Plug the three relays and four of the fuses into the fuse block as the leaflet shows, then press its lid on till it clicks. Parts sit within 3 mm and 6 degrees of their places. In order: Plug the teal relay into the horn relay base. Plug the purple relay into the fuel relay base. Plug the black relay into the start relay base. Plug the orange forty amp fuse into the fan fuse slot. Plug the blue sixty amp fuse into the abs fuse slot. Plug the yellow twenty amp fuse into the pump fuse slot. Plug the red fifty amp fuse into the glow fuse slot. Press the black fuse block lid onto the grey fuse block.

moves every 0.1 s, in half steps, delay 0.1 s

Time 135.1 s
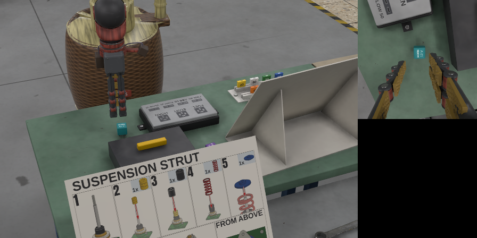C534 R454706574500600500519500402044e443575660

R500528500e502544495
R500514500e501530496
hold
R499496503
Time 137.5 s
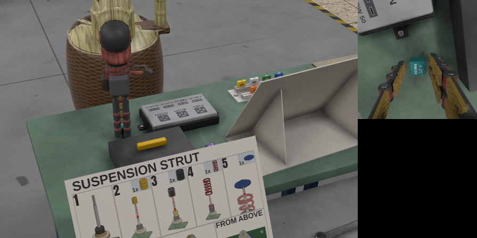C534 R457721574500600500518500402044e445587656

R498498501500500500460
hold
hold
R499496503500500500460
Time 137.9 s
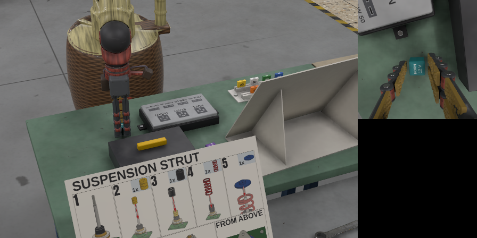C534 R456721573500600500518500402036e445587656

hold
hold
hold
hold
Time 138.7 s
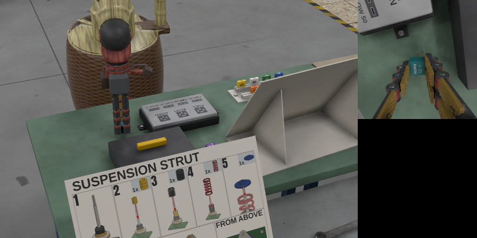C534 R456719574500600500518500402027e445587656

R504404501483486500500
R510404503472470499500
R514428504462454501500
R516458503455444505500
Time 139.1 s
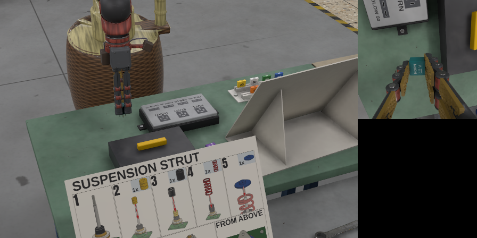C534 R458702574502599485532485406027e443578670

R518482502455438510500
R520494503457438515500
R520496503466438518500
R519496506478440523500
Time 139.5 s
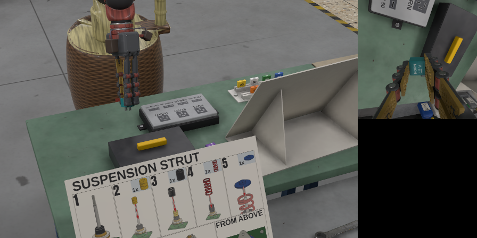C534 R462698574507590457569464437027e442572685

R517496507488440526500
R519498506493440528500
R519498506495442529500
R520498508495442529500
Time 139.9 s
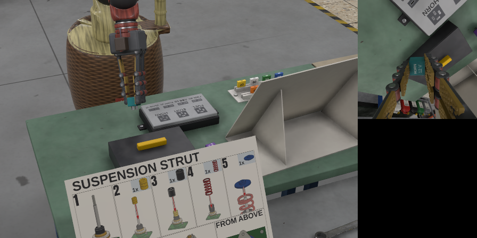C534 R467698575510587453594476476027e442572688

R520498508493442528500
R518496509493440528500
R518496509493440528500
R517496507493442528500
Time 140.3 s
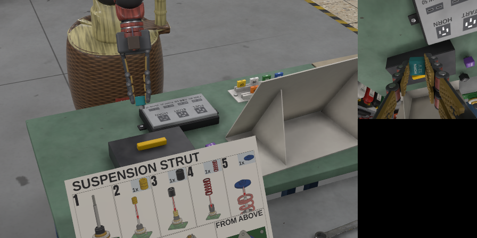C534 R471698576511587453598497517027e443572688

R519498506493442528500
R519498506494442530500
R520498508494442530500
R518496509493440528500
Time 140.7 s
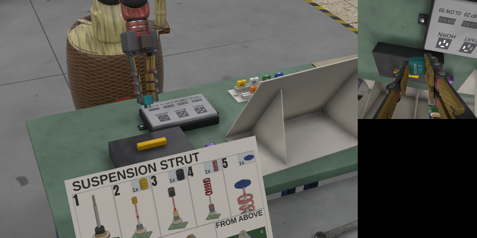C534 R475698577512588453581518555027e444572689

R517496507493440528500
R517496507493442528500
R519498506495442527500
R520496508502440529500
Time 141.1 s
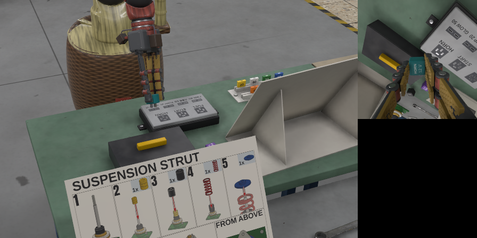C534 R479698579513588454547535581027e445572689

R520496508513438531500
R518496509526438531500
R517498507534438530500
R518498509539438527500
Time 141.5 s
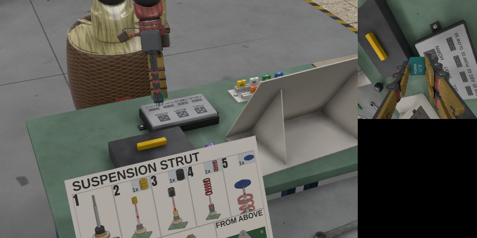C534 R484698580510595470499530595027e448573684

R514500510540446522500
R509506507533462516500
R502520506522478509500
R499538504512492504500
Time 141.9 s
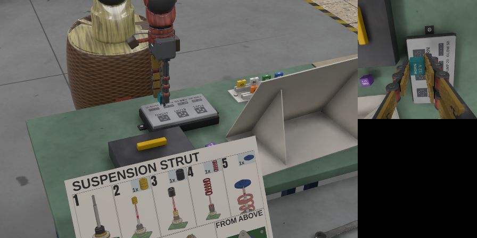C534 R487700581501600496464504593027e454578672

R498544505504498501500
R497536503
R496518501
hold
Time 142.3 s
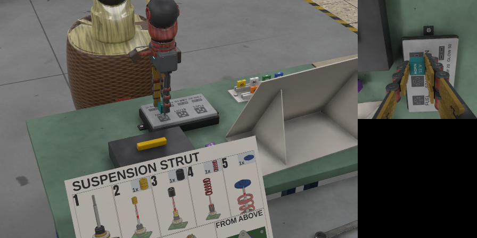C534 R487708582500600500462500592027e456582666

hold
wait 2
R498498501
R500502500498500501500
R500506500
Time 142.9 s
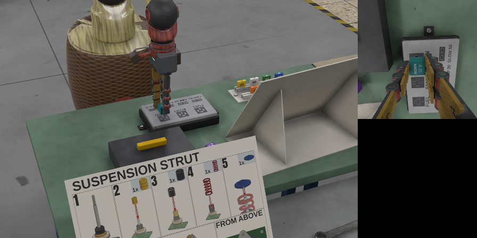C534 R487709582500600500462500593027e456582665

R500508500498500501500
R498508501498500501500
R498508501
R499508503
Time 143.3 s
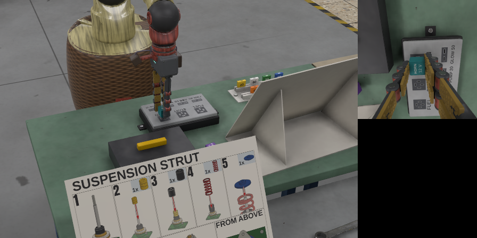C534 R487711581499600499462501593027e457583665

R499508503
R497514503
R496518501
R498522501
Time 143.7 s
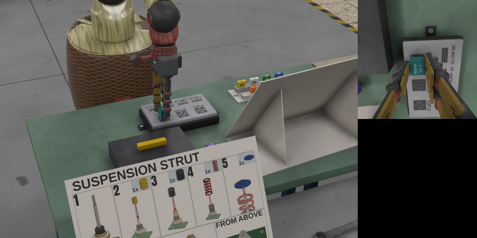C534 R487711581499600498462502593027e457583664

R497498499500500500500
R498498501
R498498501500500500500
hold
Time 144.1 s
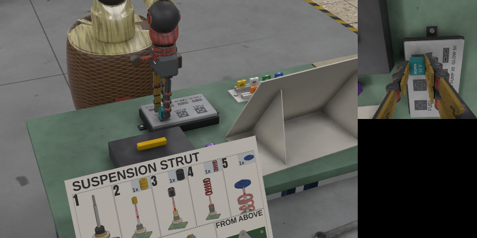C534 R487711581499600498462502593027e457583664

hold
hold
R498496505
hold
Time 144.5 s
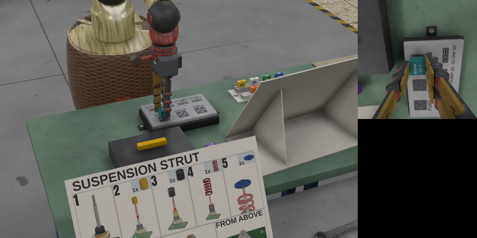C534 R487711581499600498462502593027e457583665

hold
hold
R498494501501500502500
hold
R498494501
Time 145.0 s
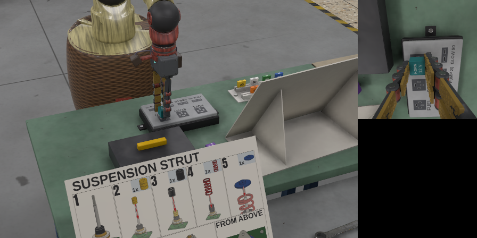C534 R487711581499600498462501593027e457583665

R497492503
R497490503
hold
R498494501
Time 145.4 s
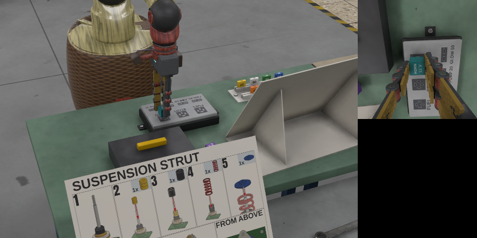C534 R487710582498600498462501593027e457583665

hold
hold
hold
R497498503
R497500503501500497500
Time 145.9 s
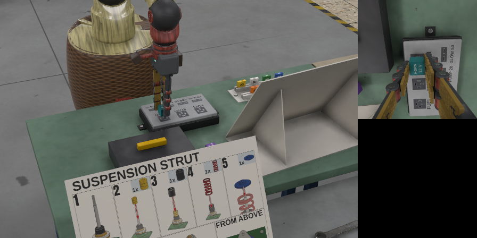C534 R487710581498600498462501593027e457583665

R497504503
R499506503
R499508503
R498508501
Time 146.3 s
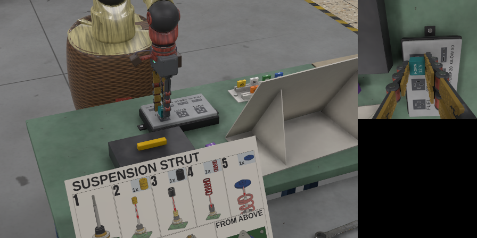C534 R487711582499600499462500593027e457583664

R498508501
R498510501
R498514501
R498516501
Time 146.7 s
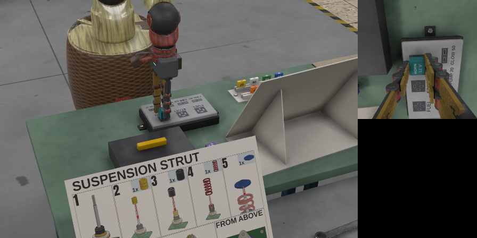C534 R487712582499600499462500593027e457584664

R498518501
R498522501
R498522501
R498524501
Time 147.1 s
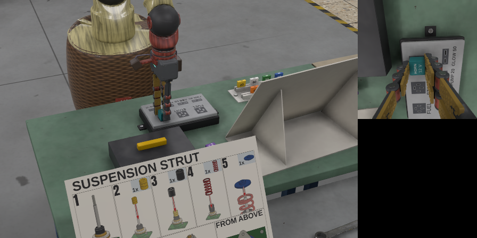C534 R487714582499600499462500593027e458585663

R498498501
hold
hold
hold
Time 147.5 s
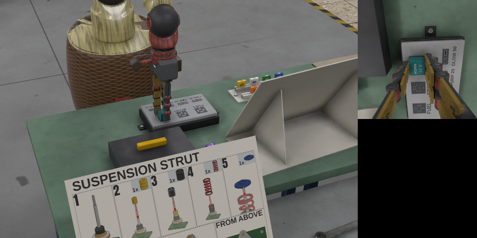C534 R487714582499600500462500593027e457585663

hold
hold
R498496501
R498494501
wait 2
R498494501498500501517
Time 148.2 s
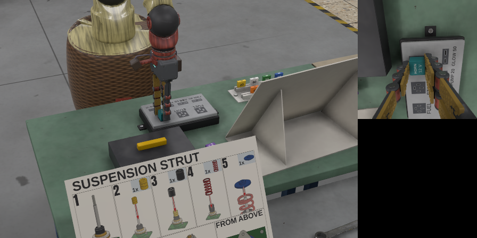C534 R487714582499600499462500593027e457584663

hold
hold
hold
hold
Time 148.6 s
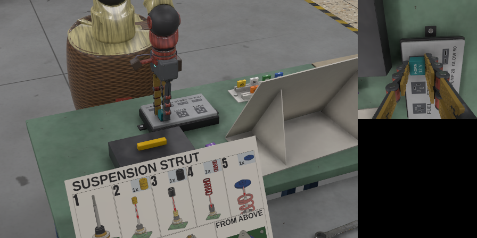C534 R487714582499600499462501593029e457584663

hold
hold
hold
R499490503
R499478503
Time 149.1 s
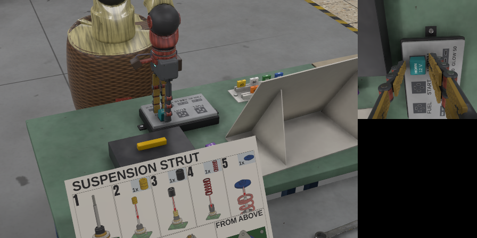C534 R487714582499600499462501593044e457584664

R498458501497500499500
R499440498492502496500
R506442494482512491500
R517462483469528483500
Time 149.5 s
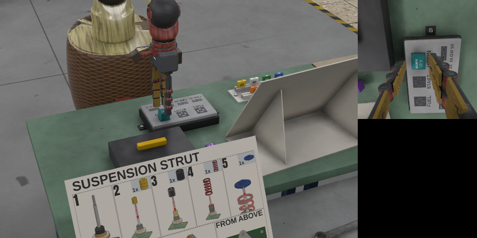C534 R487706581500600496463503593044e456581668

R529484473462542475500
R539494465459552468500
R543496459465558461500
R543496459473560461500
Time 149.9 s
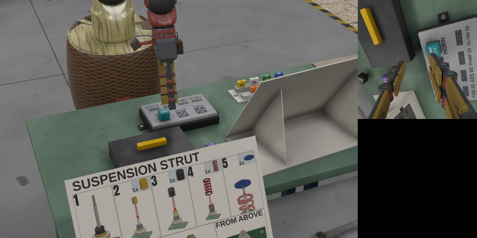C534 R493702576511595471491530595044e453577677

R541496460487560464500
R544496461501558466500
R544498461510556469500
R542498462517554471500
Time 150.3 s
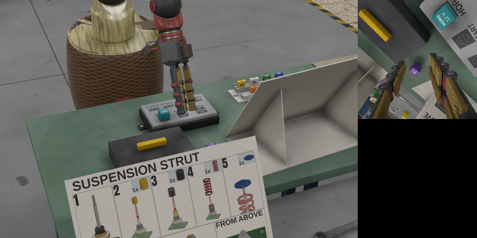C534 R502701568519587455539535585044e455578676

R542496464517554471500
R542496464516554467500
R538498470511550471500
R529498475506540475500
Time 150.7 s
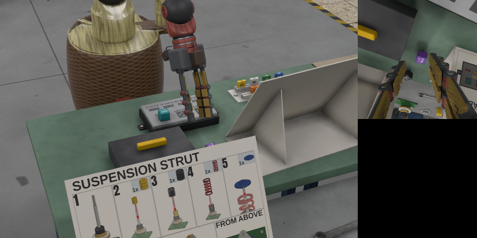C534 R512702560521589459574514566044e460582669

R520506484502526482500
R508522493500512489500
R500534500
R496532501499500498500
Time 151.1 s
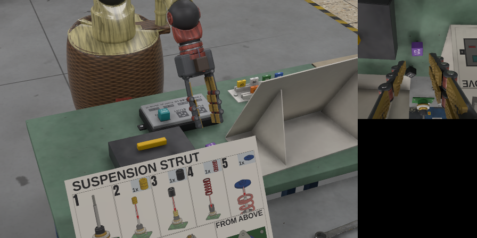C534 R517704556524587457587501549044e463585665

R496518501
hold
hold
R498496501
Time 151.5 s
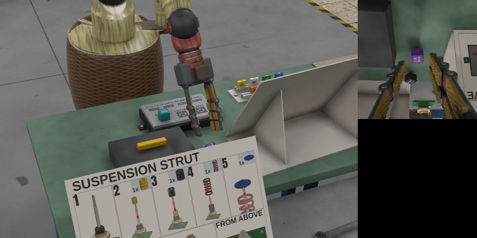C534 R517709556524587457587500549044e463587663

hold
R498498501
R500500500
R501510497
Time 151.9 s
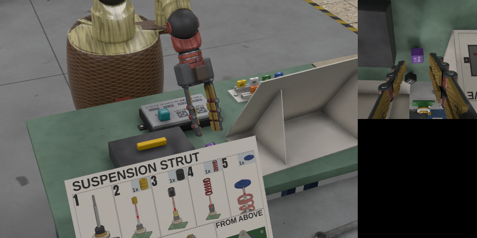C534 R517709556524587457587500549044e463587663

R503524490
R505534485500502500500
R507536483
R506526487
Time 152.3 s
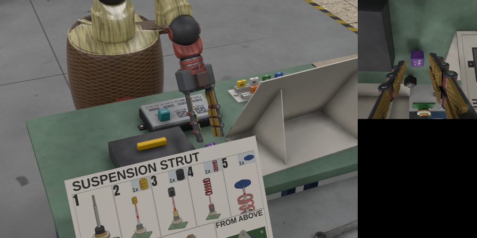C534 R518714554524587457587500549044e465590660

R502516493
R501504497
hold
hold
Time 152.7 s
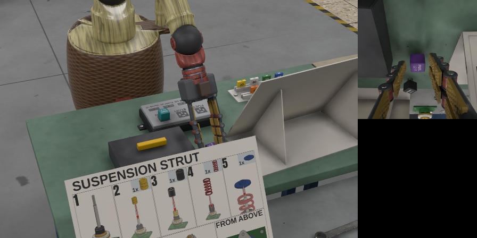C534 R519719552524587457587500548044e467594657

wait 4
R496494501
hold
hold
hold
